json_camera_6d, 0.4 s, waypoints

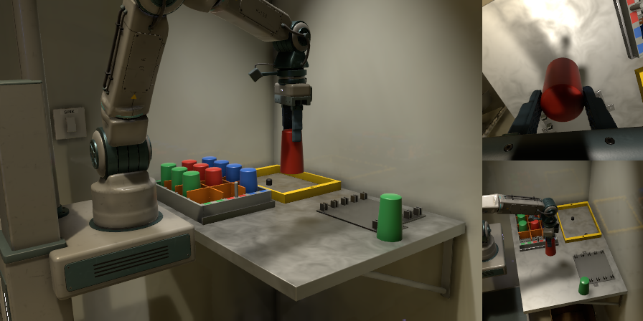R 121 -61 1107, 3 98 21, -27 -19 94, 48. Base. Camera 413, -3 -98 -21
{"arm": {"position": [0.121, -0.061, 1.107], "rotation": [-0.962, 0.084, -0.258, -0.270, -0.191, 0.944], "gripper": 0.048}, "base": [0.000, 0.000, 0.000]}

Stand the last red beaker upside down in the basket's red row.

{"arm": {"position": [0.015, -0.070, 1.210], "rotation": [-0.992, 0.054, -0.111, -0.120, -0.200, 0.972], "gripper": 0.044}, "base": [0.000, 0.000, 0.000]}
